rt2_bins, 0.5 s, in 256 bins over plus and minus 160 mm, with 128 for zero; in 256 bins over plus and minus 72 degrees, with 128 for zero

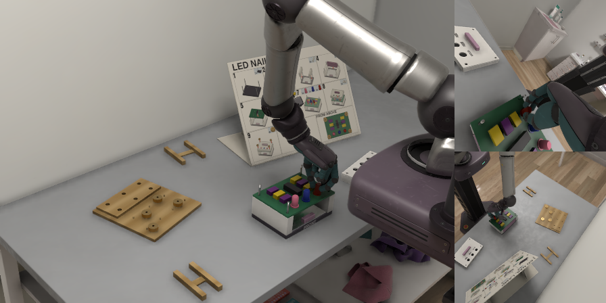R 385 -86 97, 0 0 -100, -89 -46 0, 7, tips 15 37 125, 25 58 126, 6 60 125, -10 43 56, -22 42 51. Base. Camera -356 961 891, 62 -61 -49, -69 -73 3

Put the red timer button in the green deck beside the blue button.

0 128 128 128 128 128 128 223 127 115 131 130 136 130 128 135 130 128 128 128 128 128 128 128 128 128
